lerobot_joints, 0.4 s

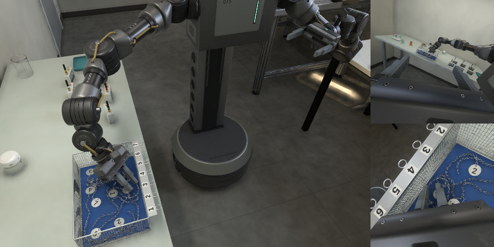R joints 72 60 -79 46 -62 28 -147, 603 -568 811, 40 43 -81, 73 -68 0, 18. L joints 38 42 -12 140 -54 3 -85, 425 104 1106, 26 -96 -7, -96 -27 10, 110. Torso joints 668. Camera 1110 -549 1534, -69 22 -69, 30 95 0
{"right_j1.pos": 72.1, "right_j2.pos": 59.6, "right_j3.pos": -79.1, "right_j4.pos": 46.3, "right_j5.pos": -61.6, "right_j6.pos": 28.0, "right_j7.pos": -147.0, "right_grip.pos": 17, "left_j1.pos": 38.0, "left_j2.pos": 42.1, "left_j3.pos": -11.7, "left_j4.pos": 139.8, "left_j5.pos": -54.1, "left_j6.pos": 3.3, "left_j7.pos": -84.6, "left_grip.pos": 100, "t1.pos": 668.3}

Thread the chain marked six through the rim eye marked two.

{"right_j1.pos": 71.3, "right_j2.pos": 58.9, "right_j3.pos": -79.0, "right_j4.pos": 45.7, "right_j5.pos": -60.5, "right_j6.pos": 28.1, "right_j7.pos": -147.0, "right_grip.pos": 10, "left_j1.pos": 38.1, "left_j2.pos": 42.1, "left_j3.pos": -11.7, "left_j4.pos": 139.8, "left_j5.pos": -54.1, "left_j6.pos": 3.3, "left_j7.pos": -84.6, "left_grip.pos": 100, "t1.pos": 668.3}
